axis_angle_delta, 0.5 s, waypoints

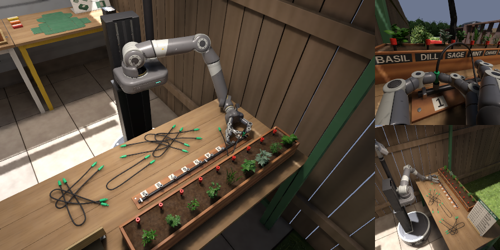R 640 392 883, 97 -25 -6, -25 -97 0, 4, tips 0 -16 159, 30 95 176, 0 11 161, -30 95 176. Base. Camera 1258 -405 1873, -59 39 -70, 52 85 4

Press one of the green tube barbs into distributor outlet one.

position: -0.2 0.0 -1.9; gripper: 0.0; thumb: 0.0 1.7 -1.2; middle: 0.0 -2.7 -2.0; ring: 0.0 0.0 0.0
base: 0.0 0.0 0.0
